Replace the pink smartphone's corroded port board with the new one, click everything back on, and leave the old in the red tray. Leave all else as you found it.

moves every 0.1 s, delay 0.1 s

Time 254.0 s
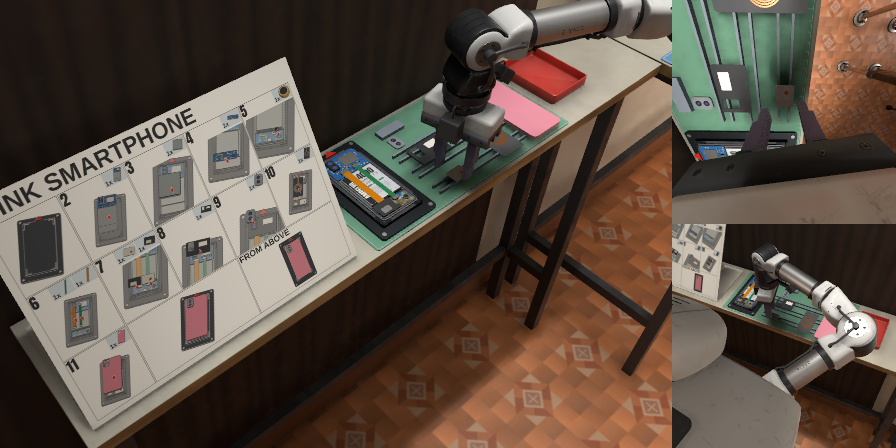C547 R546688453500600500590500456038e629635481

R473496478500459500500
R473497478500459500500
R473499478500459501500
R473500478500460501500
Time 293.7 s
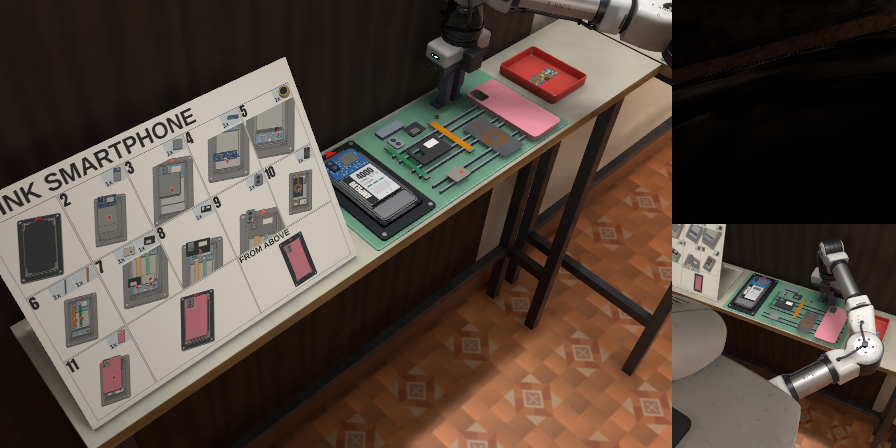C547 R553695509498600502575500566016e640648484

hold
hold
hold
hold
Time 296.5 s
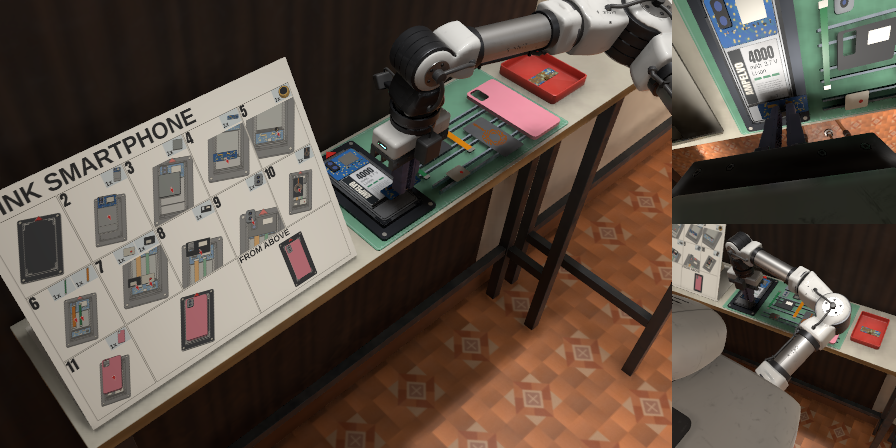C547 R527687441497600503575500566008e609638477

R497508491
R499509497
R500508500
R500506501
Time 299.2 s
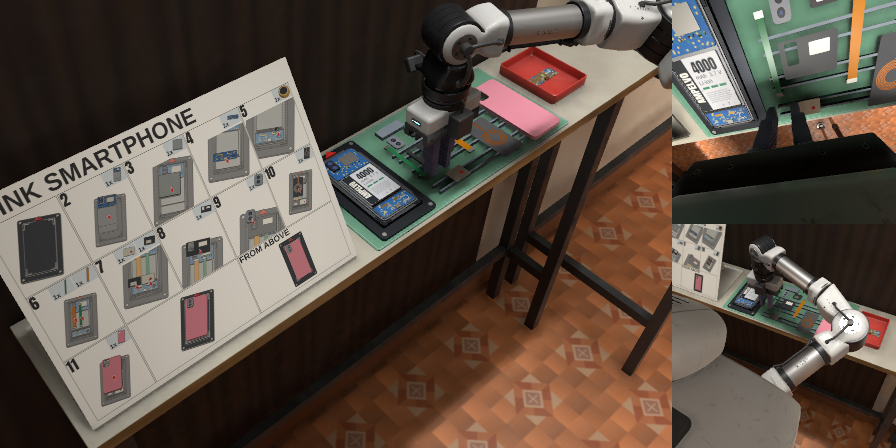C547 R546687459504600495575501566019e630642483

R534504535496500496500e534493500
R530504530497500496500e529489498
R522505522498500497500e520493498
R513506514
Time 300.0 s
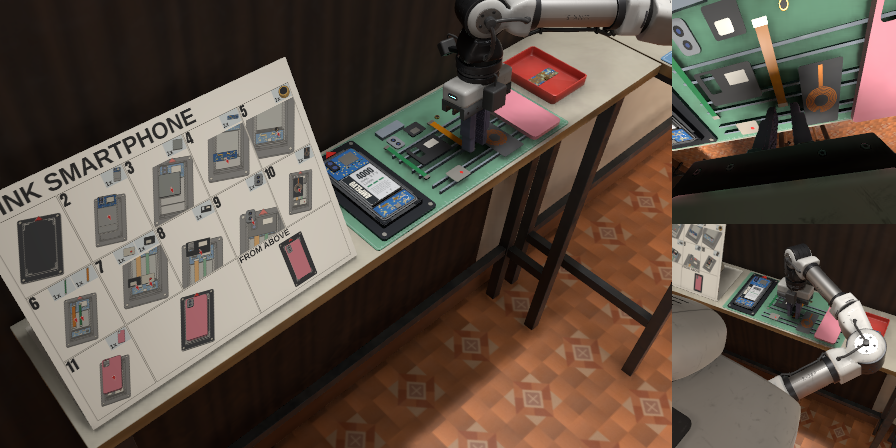C547 R560691473509599489575500566019e644641483

hold
R500503499
R501506499
R501507500
R501505500
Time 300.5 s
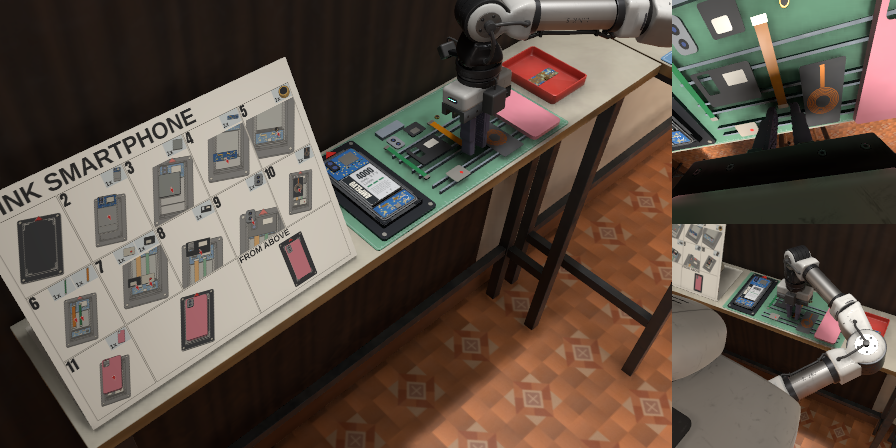C547 R560693472509599489575500566019e644642483

R500503500
R500502500
hold
hold
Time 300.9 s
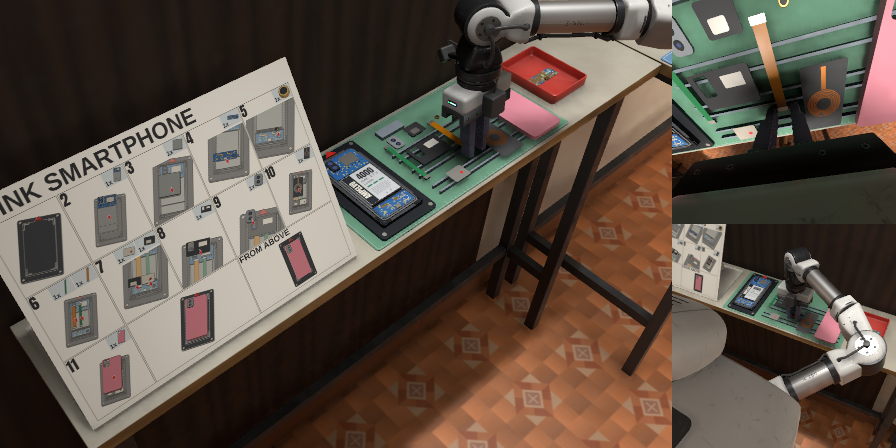C547 R560694472509599490575500566019e644642483

R500500499500500500490
hold
R500500500
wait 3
R500500500500500500495
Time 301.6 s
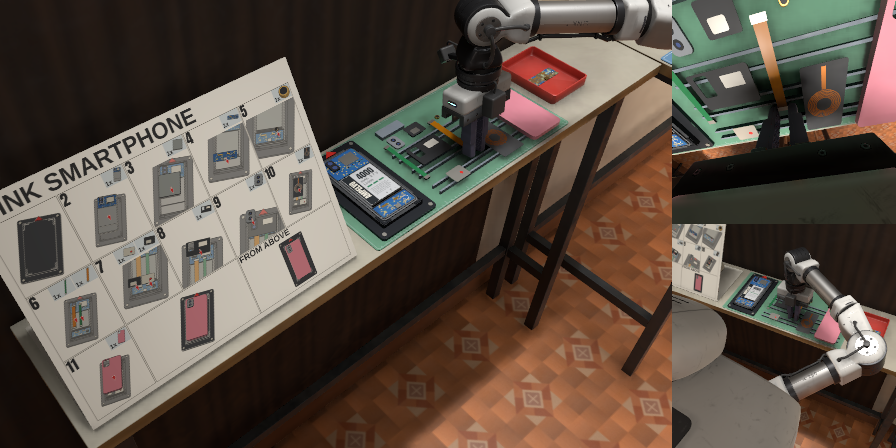C547 R560694472509599490575500566013e644642483

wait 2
R500496500
R499492499
R495489495
R487490488
R475490477
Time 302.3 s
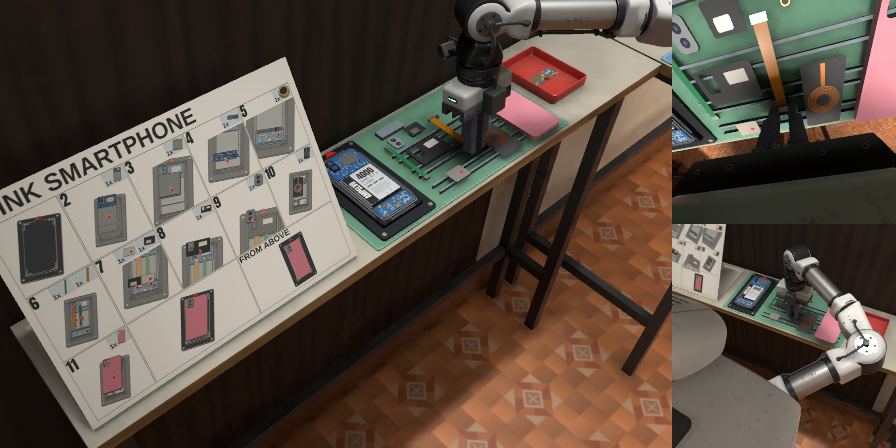C547 R559691471509599490575500566013e641640483

R464490467
R458491462
R457493461
R458496461
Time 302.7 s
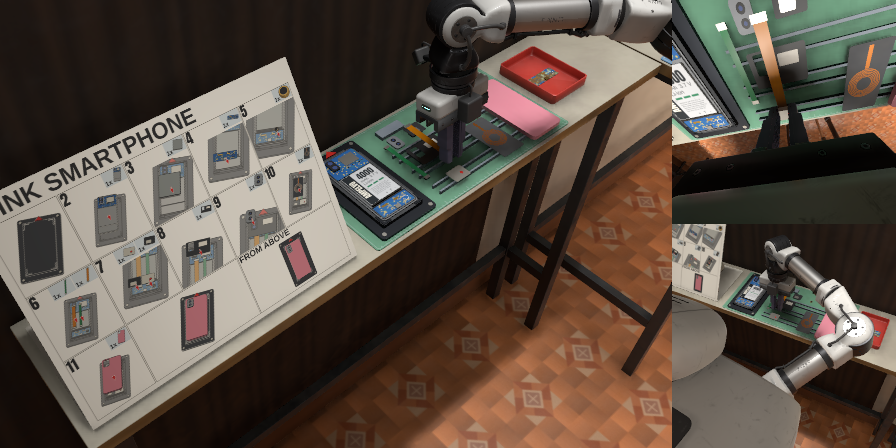C547 R544687458510599490575500566013e624638481

R459498462
R462501465
R467504469
R476505477
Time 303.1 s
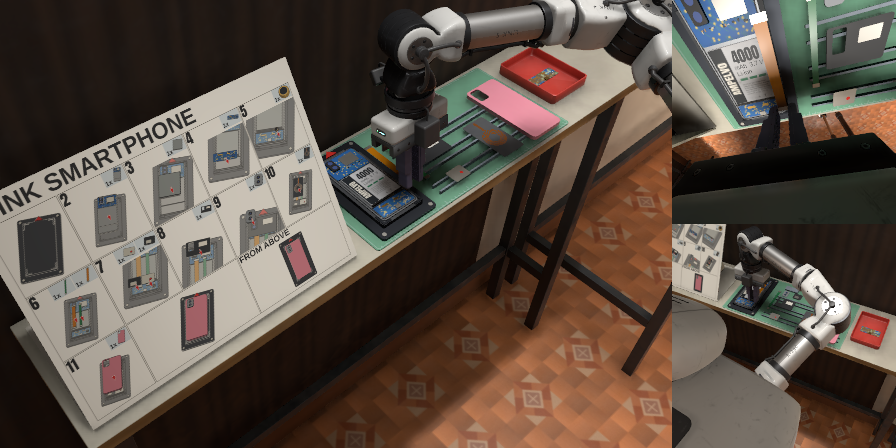C547 R528686443510599490575500566013e606637475

R484506486
R493507494
R498507498
R500506500
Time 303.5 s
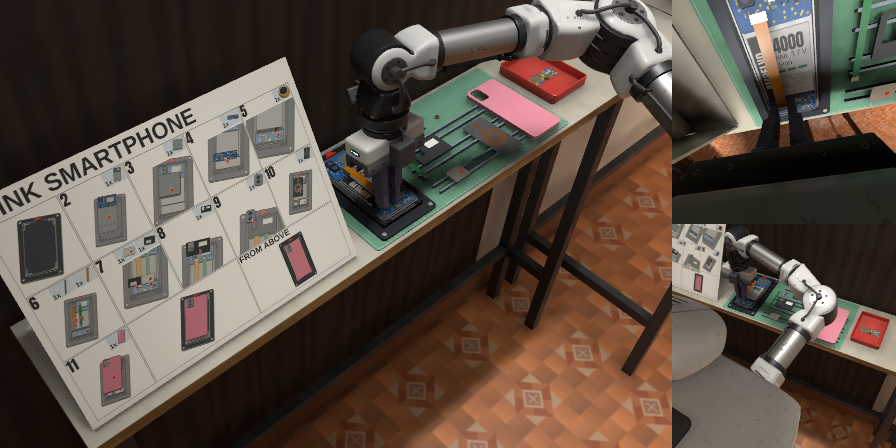C547 R523689438509599490575500566013e601639474

R500504501
R500503500
R500502500500500500514
R500501500500500500503
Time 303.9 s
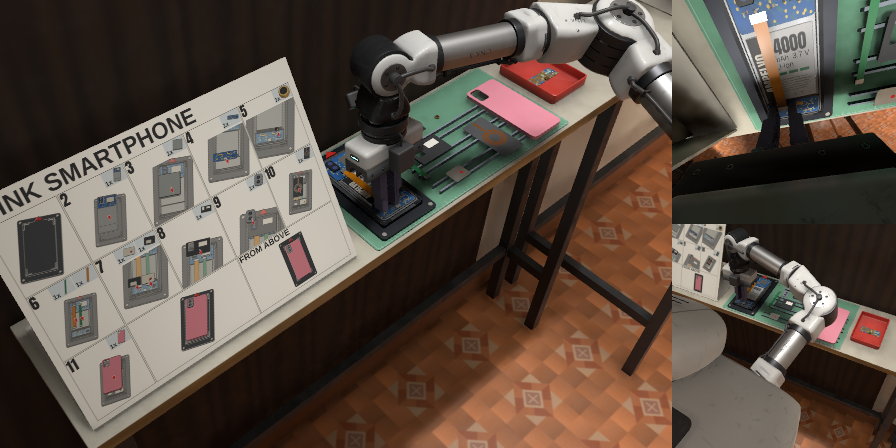C547 R522691438509599490575500566013e601639474

hold
hold
hold
hold
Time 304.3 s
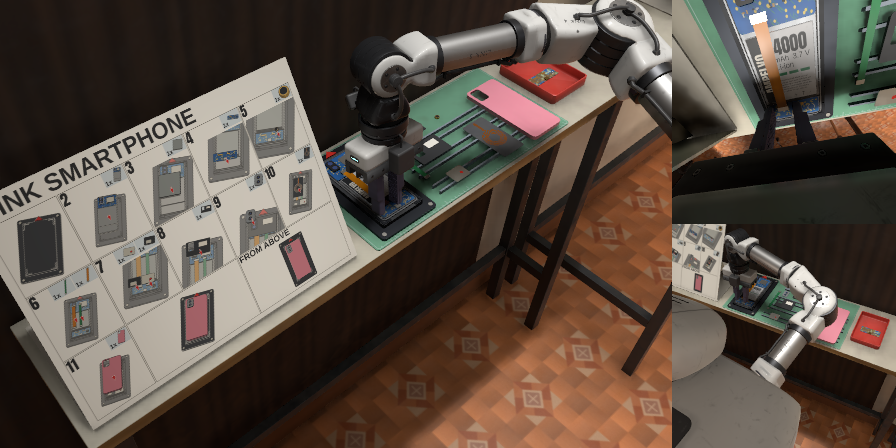C547 R522691438509599490575500566016e601639474

hold
R500496500
R499494502501500501500
R491494510506500505500
R484497520510500509490
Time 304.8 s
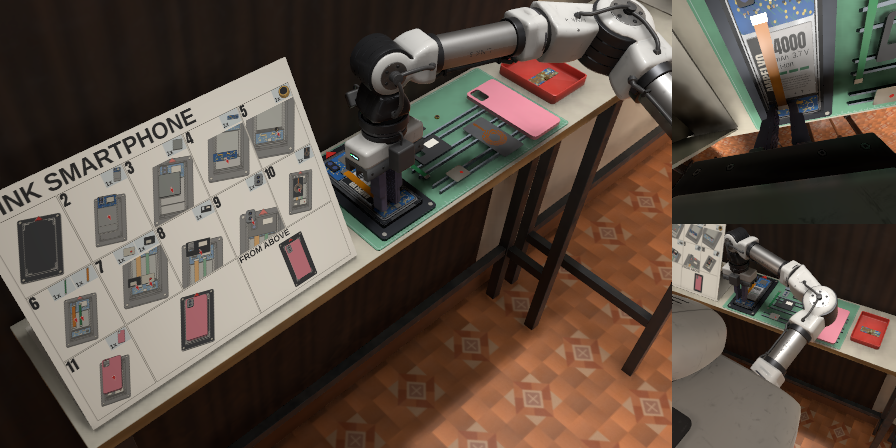C547 R522689438508599491575500566016e601638473

R480499523509500507500
R482501522
R488502513
R495503505
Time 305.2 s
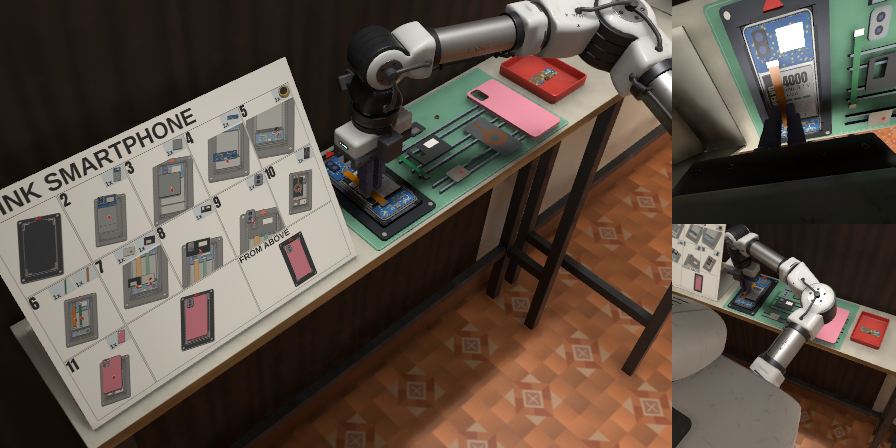C547 R515689447500600500575500566002e600637472

R499502501
R500502500
R500503500
R500504500
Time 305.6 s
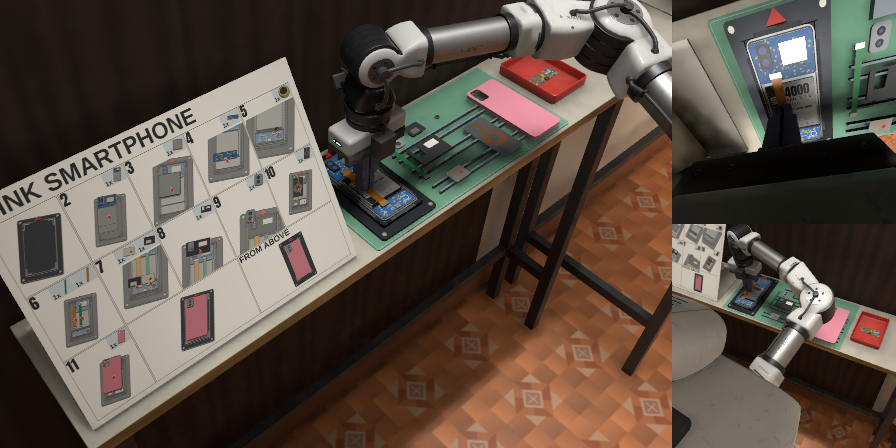C547 R514690447500600500575500566002e599638472

hold
hold
R500497500
R501494500500501500540
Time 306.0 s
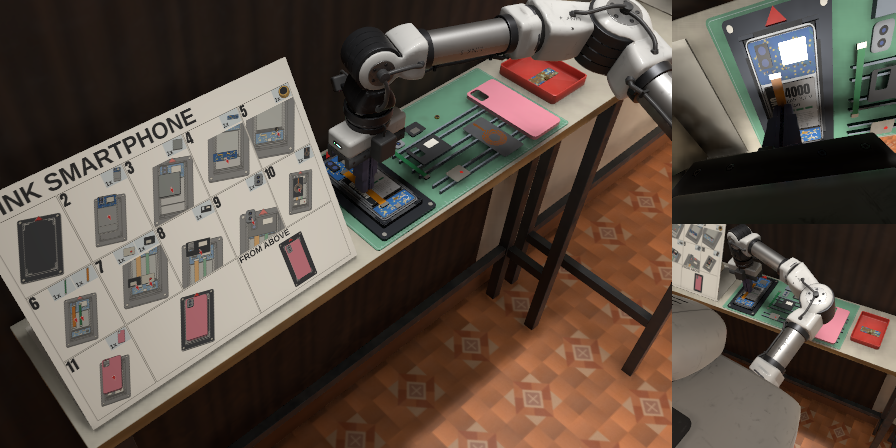C547 R514690448500600500575500566002e599638472

R502493502500505500540e504491499
R505494505499512500540e508492501
R511496511498524500540
R516497515498534500540
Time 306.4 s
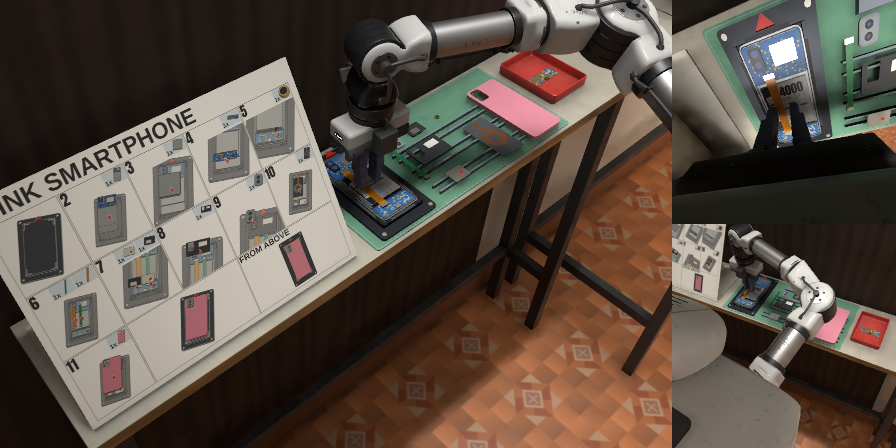C547 R516688450500600499586500552032e602635473

R518497518498540500540
R518498518498541500540
R518500518498541500540
R518501518498541500538
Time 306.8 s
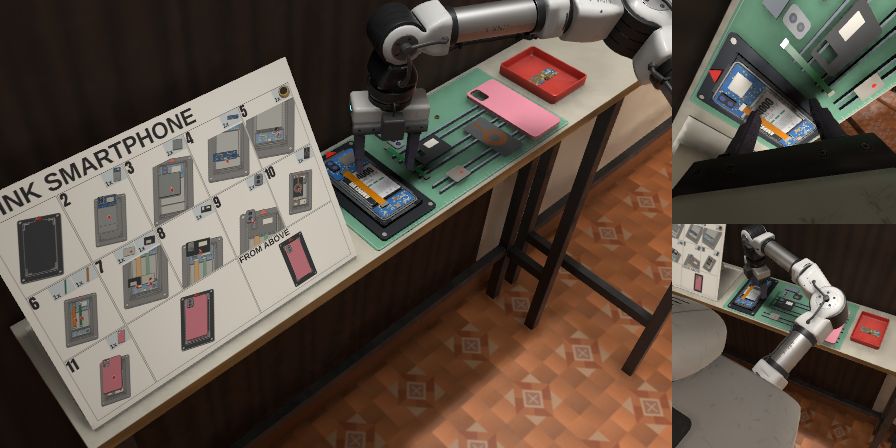C547 R524687457499600497600501497082e612632476

R517502518498541500500e523505509
R517503517498540500500e522508509
R516505516498537500500
R515505514499533500500
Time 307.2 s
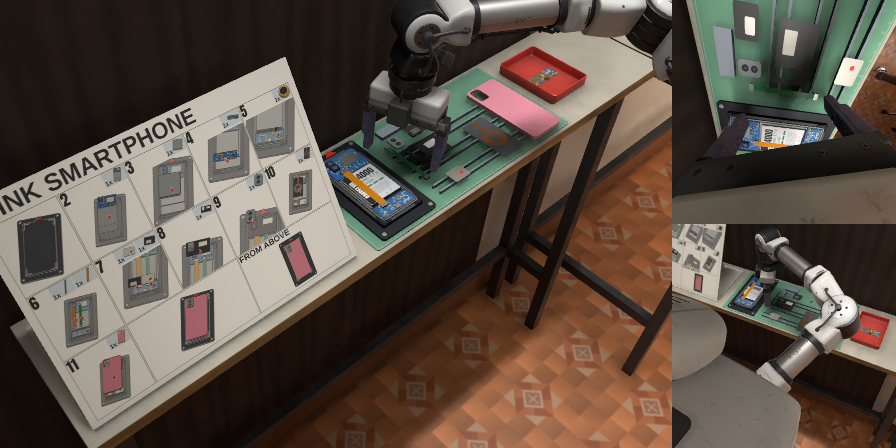C547 R530688463496600496586501449106e619633478

R511504511499524500500
R506504507499515500500
R502505503500507500500
R501505501
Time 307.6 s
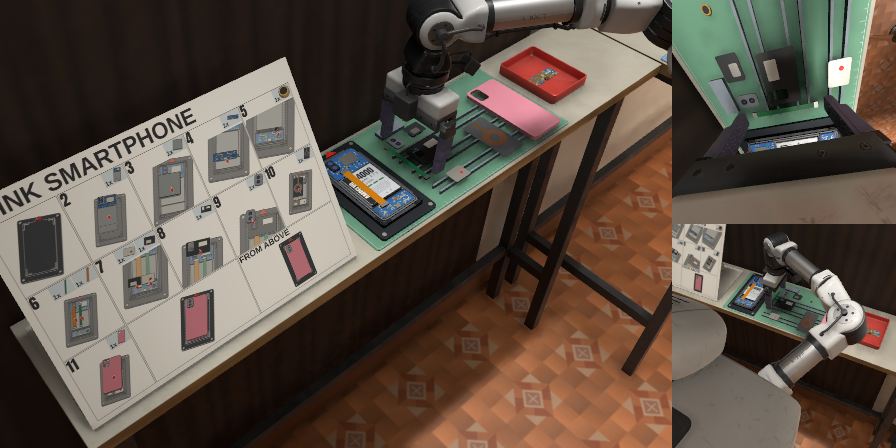C547 R534690467495600496566500425106e625632479

R500503500
hold
hold
hold
R500503500
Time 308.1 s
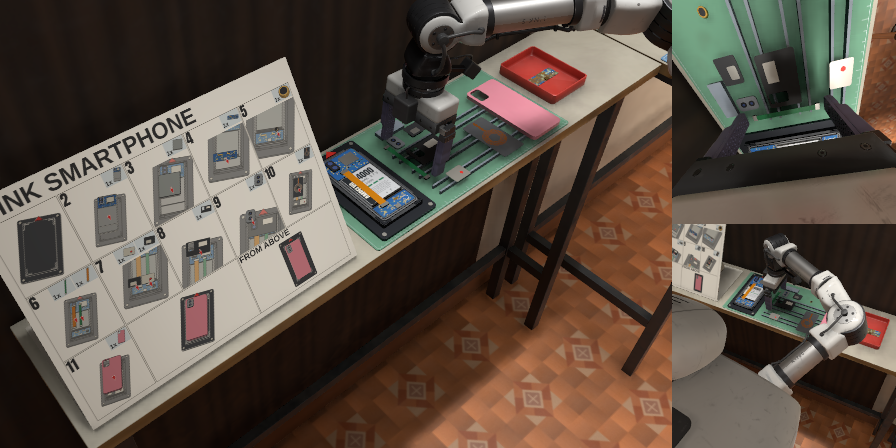C547 R534691467495600496566500425106e625632479

R500506500
R500506500
R500504499
R500503499
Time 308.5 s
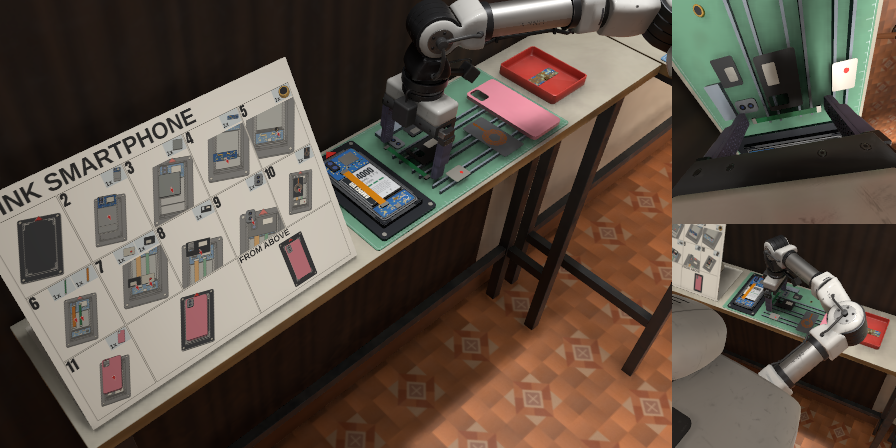C547 R534693467495600496566501425106e625633480

hold
hold
R500501500500500500490
hold
hold
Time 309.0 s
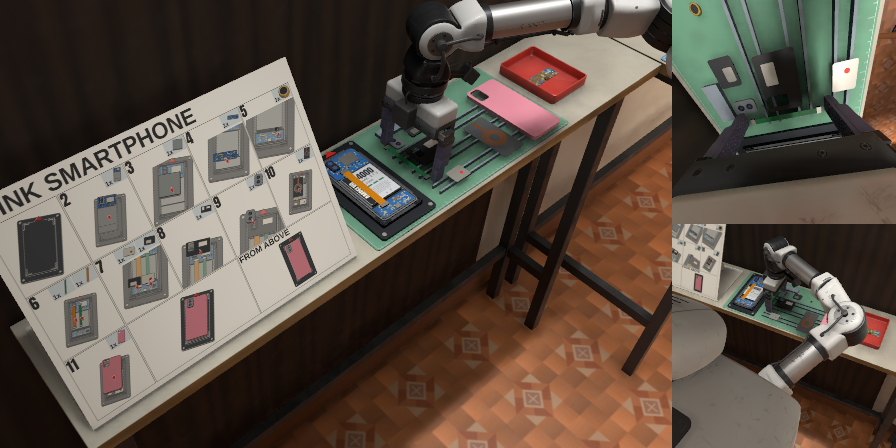C547 R534694467495600496566500425103e625634480

hold
hold
R500500500500500500496
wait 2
R500495500
R499490499
R493487493
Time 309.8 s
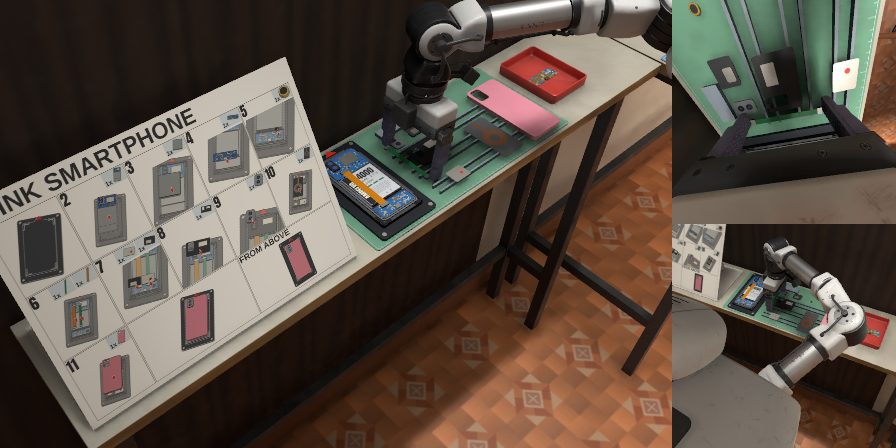C547 R534693467495600496566501425099e625633480

R486487485
R476489475
R469491468
R473497471
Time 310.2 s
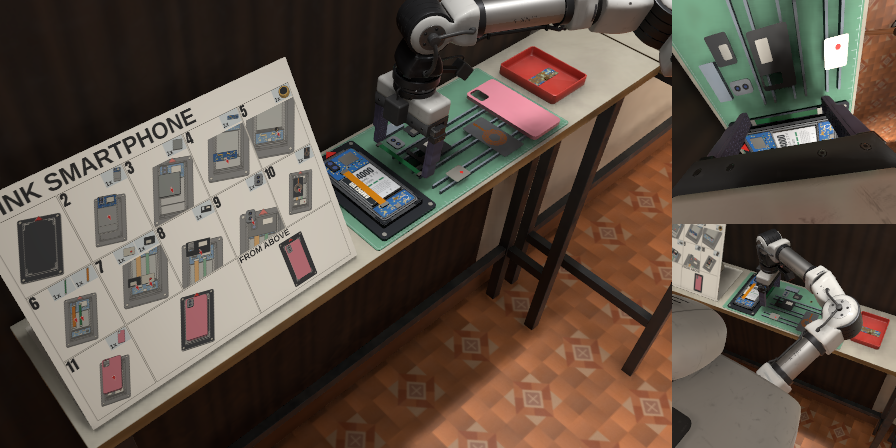C547 R527688460495600496566500425099e615630476

R483503481
R492507492
R497508497
R499507499
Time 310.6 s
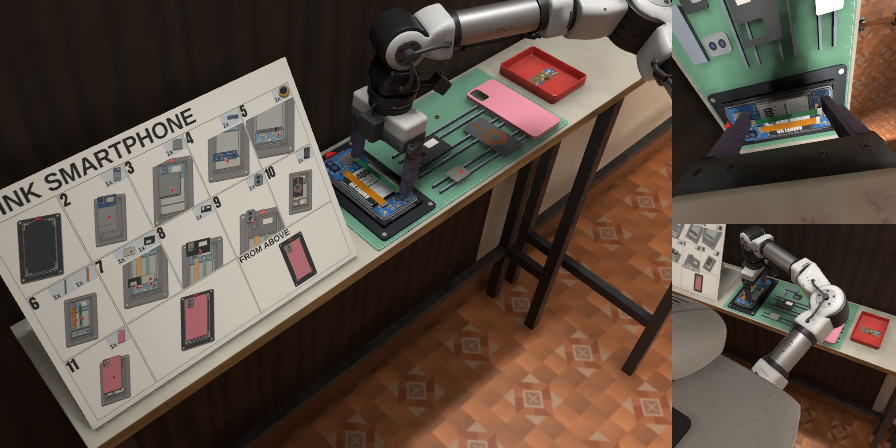C547 R520689453495600496566500425099e610631475

R500506500
R501504501
R501503501
hold
